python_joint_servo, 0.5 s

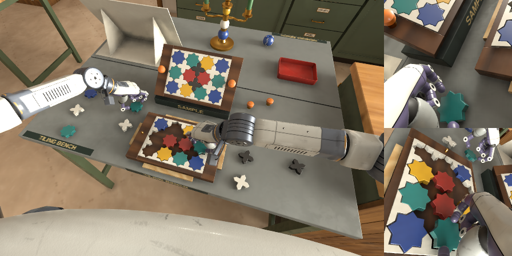R joints 59 31 -93 111 43 -49 28, 423 24 31, 0 0 -100, 47 88 0, 26, tips 17 19 107, 16 75 108, 6 46 62, -10 43 56, -22 42 50. L joints 53 56 -74 78 97 -39 -39, 587 319 13, 0 0 -100, -69 72 0, 31, tips 16 -15 107, 16 -79 108, 6 -43 74, -10 -40 66, -22 -39 60. Torso joints 753. Head 8 57. Camera 119 10 631, 53 8 -84, 15 -99 0
right.servo_j([1.035, 0.549, -1.618, 1.936, 0.743, -0.848, 0.482])
right.gripper.move(0.026)
right.move_thumb(0.017, 0.019, 0.107)
right.move_index(0.016, 0.075, 0.108)
right.move_middle(0.006, 0.046, 0.062)
right.move_ring(-0.010, 0.043, 0.056)
right.move_little(-0.022, 0.042, 0.050)
left.servo_j([0.927, 0.983, -1.286, 1.357, 1.695, -0.686, -0.687])
left.gripper.move(0.031)
left.move_thumb(0.016, -0.015, 0.107)
left.move_index(0.016, -0.079, 0.108)
left.move_middle(0.006, -0.043, 0.074)
left.move_ring(-0.010, -0.040, 0.066)
left.move_little(-0.022, -0.039, 0.060)
torso.move(0.753)
head.move(0.148, 1.000)

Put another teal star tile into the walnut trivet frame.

right.servo_j([1.022, 0.546, -1.623, 1.920, 0.732, -0.834, 0.475])
right.gripper.move(0.011)
right.move_thumb(0.017, 0.037, 0.101)
right.move_index(0.019, 0.057, 0.101)
right.move_middle(0.006, 0.046, 0.063)
right.move_ring(-0.010, 0.044, 0.055)
right.move_little(-0.022, 0.043, 0.050)
left.servo_j([0.911, 0.969, -1.282, 1.335, 1.702, -0.675, -0.709])
left.move_ring(-0.010, -0.040, 0.065)
left.move_little(-0.021, -0.039, 0.060)
